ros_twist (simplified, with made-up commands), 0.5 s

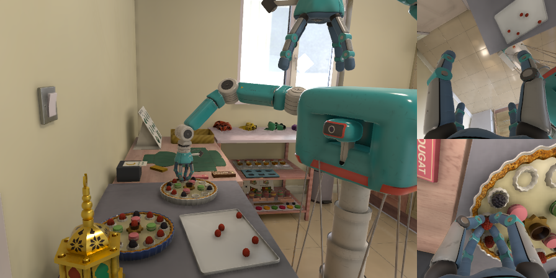R 429 -565 805, 0 -1 -100, 72 70 0, 15, tips 0 -13 124, 15 0 123, 0 16 124, -15 0 123. L 523 220 1297, 0 0 -100, 0 -100 0, 126, tips 0 73 123, 73 0 123, 0 -73 123, -73 0 123. Base. Camera 952 605 1272, -47 -85 -21, -88 48 2

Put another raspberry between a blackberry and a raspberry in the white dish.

right_twist: {linear: {x: 0.002, y: 0.000, z: 0.002}, angular: {x: 0.02, y: -0.01, z: 0.00}}
right_gripper: {position: 0.019}
right_thumb: {thumb_x: 0.000, thumb_y: -0.015, thumb_z: 0.005}
right_index: {index_x: 0.014, index_y: 0.000, index_z: 0.005}
right_middle: {middle_x: 0.000, middle_y: 0.020, middle_z: 0.007}
right_ring: {ring_x: -0.017, ring_y: 0.000, ring_z: 0.006}
left_twist: {linear: {x: 0.000, y: 0.000, z: 0.000}, angular: {x: 0.00, y: 0.00, z: 0.00}}
left_gripper: {position: 0.126}
left_thumb: {thumb_x: 0.000, thumb_y: 0.000, thumb_z: 0.000}
left_index: {index_x: 0.000, index_y: 0.000, index_z: 0.000}
left_middle: {middle_x: 0.000, middle_y: 0.000, middle_z: 0.000}
left_ring: {ring_x: 0.000, ring_y: 0.000, ring_z: 0.000}
cmd_vel: {linear: {x: 0.000, y: 0.000}, angular: {z: 0.000}}
